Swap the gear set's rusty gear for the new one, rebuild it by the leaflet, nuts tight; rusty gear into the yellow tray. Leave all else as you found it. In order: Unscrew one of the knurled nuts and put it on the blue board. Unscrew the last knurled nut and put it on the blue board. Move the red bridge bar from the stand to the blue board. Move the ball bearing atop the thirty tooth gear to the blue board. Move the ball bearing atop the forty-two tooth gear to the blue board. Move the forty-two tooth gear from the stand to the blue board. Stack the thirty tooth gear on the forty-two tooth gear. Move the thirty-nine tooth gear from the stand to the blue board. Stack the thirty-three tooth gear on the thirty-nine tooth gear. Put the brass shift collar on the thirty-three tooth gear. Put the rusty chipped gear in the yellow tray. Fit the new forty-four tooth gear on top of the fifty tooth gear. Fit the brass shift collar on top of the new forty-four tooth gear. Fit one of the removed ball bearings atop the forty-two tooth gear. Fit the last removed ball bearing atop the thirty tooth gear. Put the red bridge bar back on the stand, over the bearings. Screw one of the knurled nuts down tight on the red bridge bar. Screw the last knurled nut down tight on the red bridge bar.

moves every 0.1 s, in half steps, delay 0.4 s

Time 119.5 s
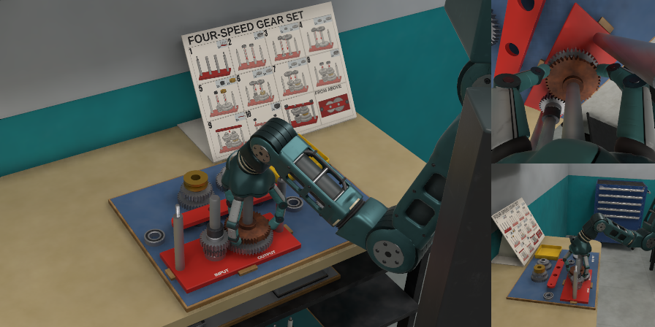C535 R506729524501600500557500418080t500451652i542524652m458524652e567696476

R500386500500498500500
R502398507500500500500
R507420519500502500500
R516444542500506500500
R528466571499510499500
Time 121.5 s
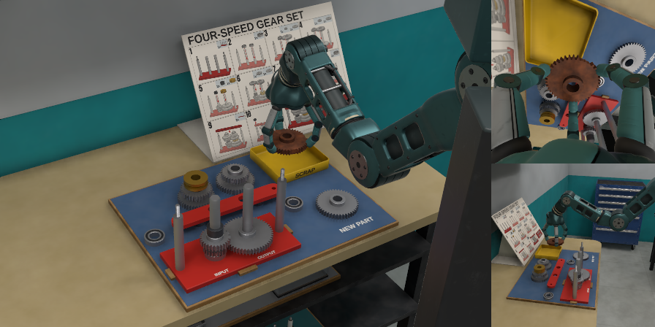C535 R529720586501600499529498404080t500451652i542524652m458524652e562678512

R502502513503502500500i482488496m519487495
R499498504i482488496m519487495
Ri482488496m519487495
Ri482488496m519487495
R501496499501500501500i482488496m519487495
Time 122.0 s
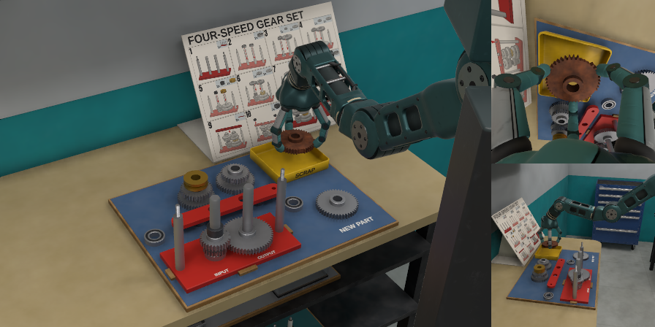C535 R533727598500600499524499403080t500451652i542524652m458524652e563672520

Ri482488496m519487495
Ri482488496m519487495
R500494500i482488496m519487495
R501502499i482488496m519487495
R506518497i482487496m519487495
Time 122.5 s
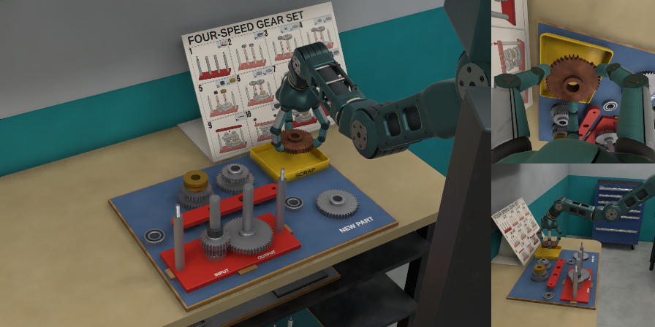C535 R533727598500600500524500403080t500451652i542524652m458524652e563672520

R508536494i482487496m519487495
R507548495i482487496m519487495
R503544497i482487496m519486495
R501528499i482487496m519486495
R500516500t500508499i491493498m510493498
Rt500501500i499500500m500500501
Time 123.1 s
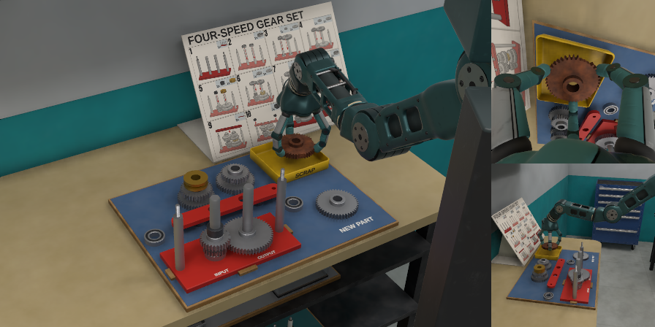C535 R534733597500600500524500403080t500451652i542524652m458524652e564673519

Rt500499500i501500500m499500500
Rt500498500i501501500m499501500
Rt500498500i502501500m499501500
Rt500498500i502501500m498501500
Rt500495500i505503500m494503500
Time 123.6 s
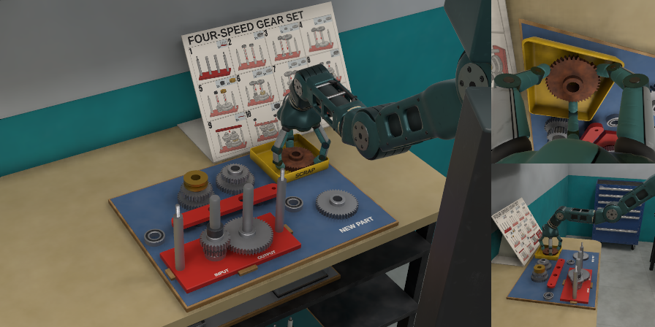C535 R534739597500600500524500403082t500450653i543525652m457525653e564672520

Rm493504500
hold
Rm498501500
R500488500
R500466497
R504454490m501499500
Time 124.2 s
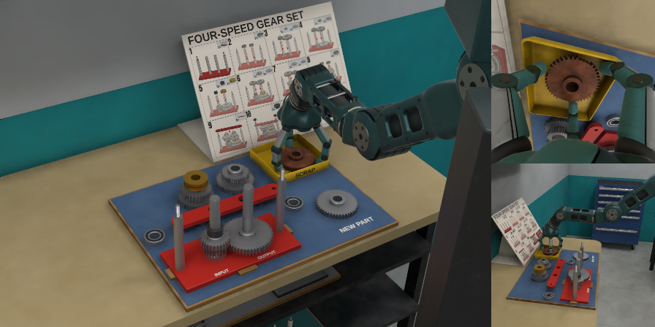C535 R534740597500600500524500403096t500444653i548528652m450529653e564672520

R513456474500502500500t500499500m501500500
R526470451500506500500t500497500i502501500m499501500
R539486424499512499500
R545496406499514499500i502501500
R547498400499514499500
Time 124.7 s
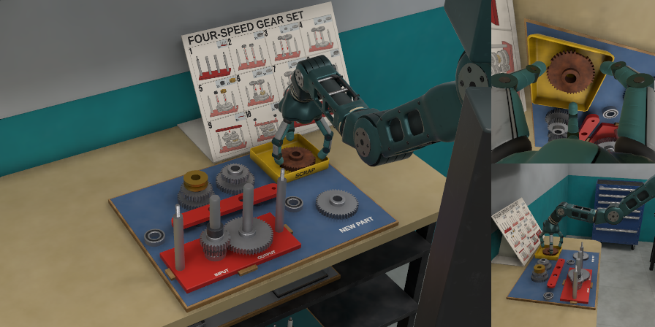C535 R535731595500600501524501403096t500444653i549528652m450529653e565676516

R550502400497514500500
R549506401497514500500
R541506419499512499500
R528506442499508499500
R515504468499504499500
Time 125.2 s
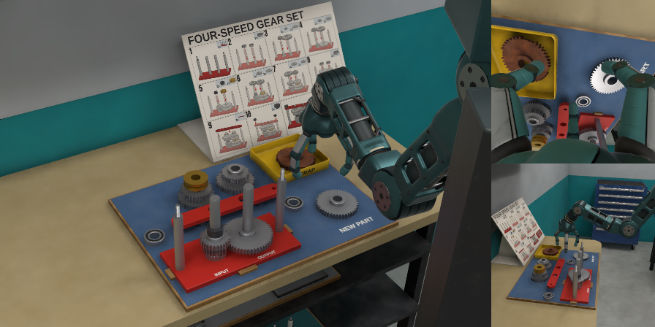C535 R547729571500600501512501401101t500441653i550529652m449529653e574692495

R506504487
R501502496
hold
hold
R500502500
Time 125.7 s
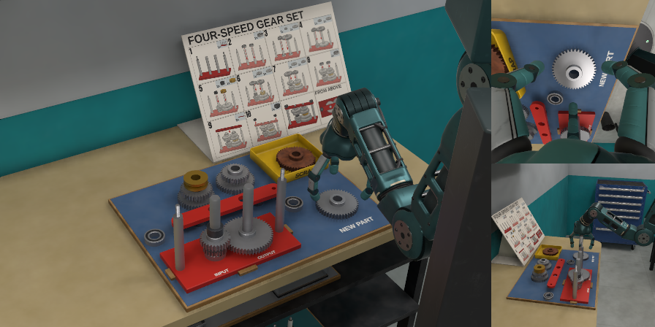C535 R554730557500600501506501400101t500441653i550529652m449529653e579697483

R501512501
R503526500
R503538500
R501542499t500503500i497498500m502499500
R500534500t500509500i492496500m507496500
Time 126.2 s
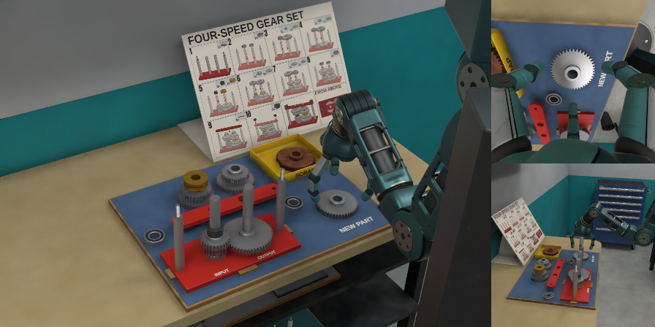C535 R554732557500600500506500400101t500441653i550529652m449529653e579697482

R500520500t500512500i489494500m510494500
R500508500t500510500i491495500m510494500
Rt500499500i496497500m504498500
Rt500502500i497498500m503498500
R500502500t500510498i488493498m511494498
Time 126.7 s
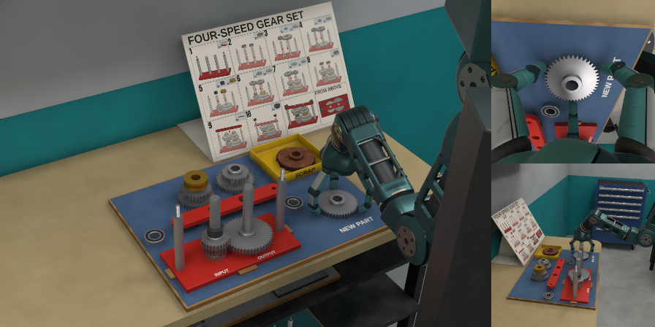C535 R554740557500600500506500400087t500448653i544526652m455526653e580698480

Rt500518497i480488496m519489496
Rt500519497i477487495m522487495
R500498500
R497482497500500500500
R490460493500498500500
R475430486501492501500
R465410476500488500500
R459402471500486500500
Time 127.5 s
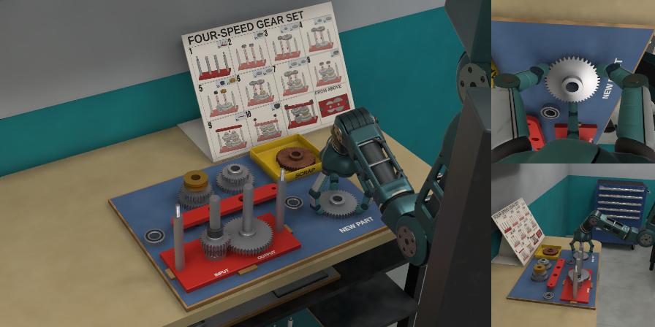C535 R554740557500600500506500400080t500450652i541524652m458524652e580698480

R455404470500486500500
R456404471500486500500
R456406471500486500500
R455412470497484500500
R453422468497484500500
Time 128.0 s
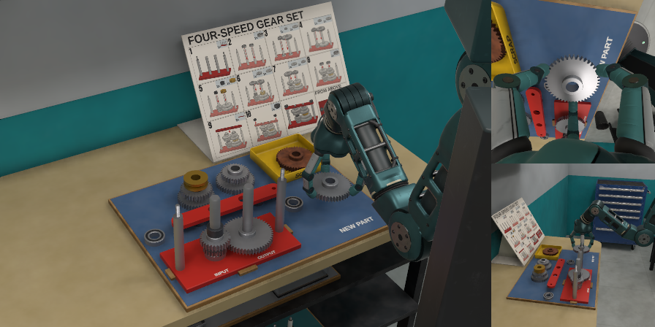C535 R546721551500600500515500401080t500450652i541524652m458524652e575696484

R447446463500482500500
R437470456500480500500
R425486448500476500500
R416494443499472501500i479486494m521487495
R416502443499472501500
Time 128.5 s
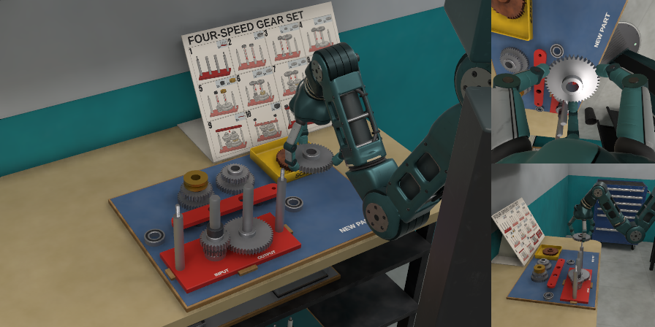C535 R534699543500600500528500404080t500450652i541524652m458524652e564691492

R422506446500474500500i479486494m521487495
R441508458500480500500i479486494m521487495
R463508472499488501500i479486494m521487495
R482504487500494503500i479486494m521487495
Ri479486494m521487495
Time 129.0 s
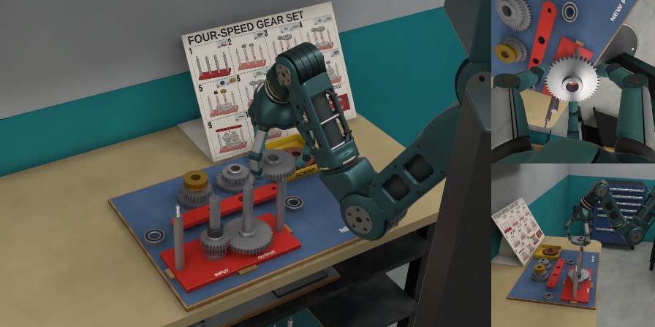C535 R513698529501600500550500414080t500450652i541524652m458524652e555690486

Ri479486494m521487495
Ri479486494m521487495
Ri479486494m521487495
Ri479486494m521487495
R501498499i479486494m521487495
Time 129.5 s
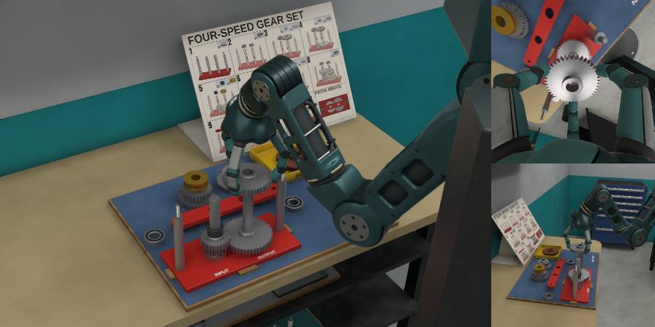C535 R506700524500600500557500418080t500450652i541524652m458524652e554690484

R501510499i479486494m521487495
R501524499i479486494m521487495
R503538497i479486494m520487495
R503552497i479486494m520487495
R501568499i479486494m520487495
R500578500i479486494m520487495
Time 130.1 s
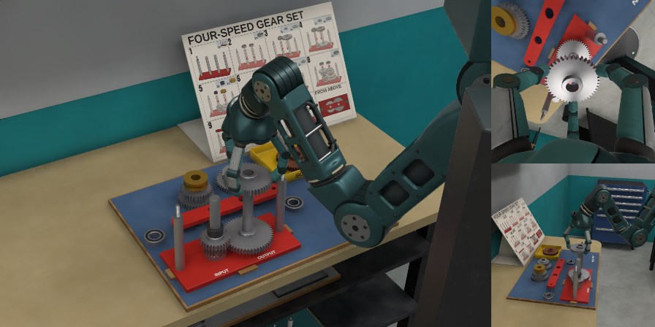C535 R506702524500600500557500418080t500450652i541524652m458524652e556691483

R500578500i479485494m520487495
R503568500i479485494m520487495
R503548500i479485494m520487495
R501530499500500500500t500513498i484489496m516490497
R500512500t500504499i495496499m505496499
